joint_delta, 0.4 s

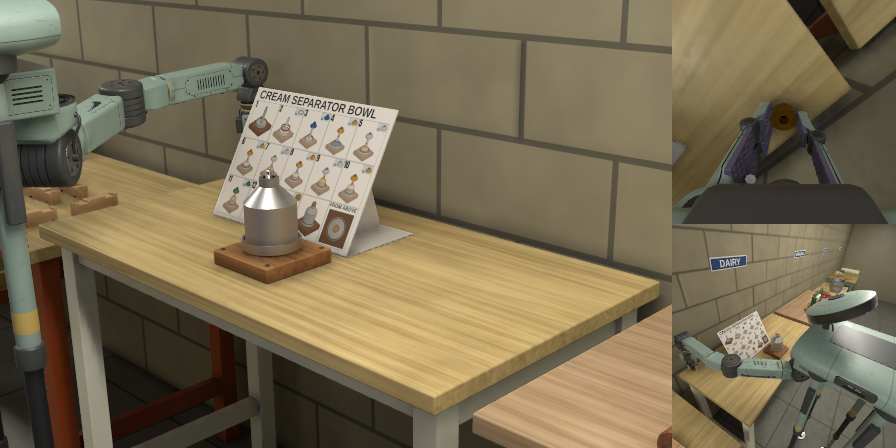R joints -46 95 90 44 86 89 42, 875 274 28, 7 -1 -100, 65 76 3, 32. Torso joints 602. Base. Camera -437 -1724 645, 58 75 -31, 79 -62 -3

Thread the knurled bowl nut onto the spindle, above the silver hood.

R465545489584474570350489 B500500500
